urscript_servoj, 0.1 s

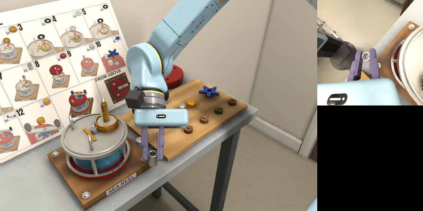R joints 4 54 39 102 3 65 35, 432 296 62, -59 51 -62, 65 76 0, 17. Torso joints 474. Camera 137 515 449, 62 -52 -59, -65 -76 -1
servoj([0.0620, 0.9367, 0.6729, 1.7728, 0.0526, 1.1382, 0.6174])
rq_move(196)
set_torso([0.474])

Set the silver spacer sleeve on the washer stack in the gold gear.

servoj([0.1166, 0.8335, 0.6969, 1.8402, 0.2506, 1.0110, 0.7110])
rq_move(255)
